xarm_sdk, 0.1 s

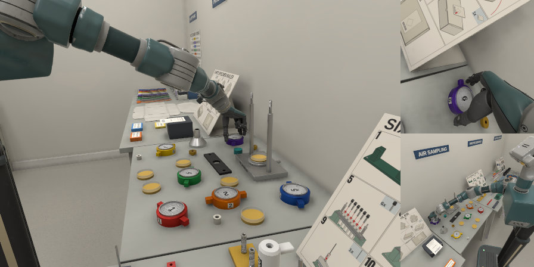R 719 -76 31, 1 -14 -99, 100 10 0, 89, tips 15 -4 125, 24 98 126, 6 101 126, -10 40 66, -21 39 59. Base. Camera -11 -833 388, 56 77 -31, 80 -60 -5
arm.set_servo_cartesian([718.9, -76.5, 31.4, -179.8, 7.9, 95.7])
arm.set_gripper_position(784)
arm.move_thumb(14.8, -4.1, 124.9)
arm.move_index(23.9, 98.2, 126.1)
arm.move_middle(6.0, 100.7, 125.7)
arm.move_ring(-9.9, 40.3, 66.1)
arm.move_little(-21.4, 39.3, 59.3)
base.move(0.0, 0.0, 0.0)

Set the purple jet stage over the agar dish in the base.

arm.set_servo_cartesian([718.3, -77.3, 19.5, -179.8, 7.9, 95.6])
arm.set_gripper_position(758)
arm.move_thumb(14.8, -5.1, 123.9)
arm.move_index(23.9, 99.2, 125.1)
arm.move_middle(6.0, 99.0, 125.7)
arm.move_ring(-9.9, 39.3, 66.1)
arm.move_little(-20.4, 39.3, 59.3)
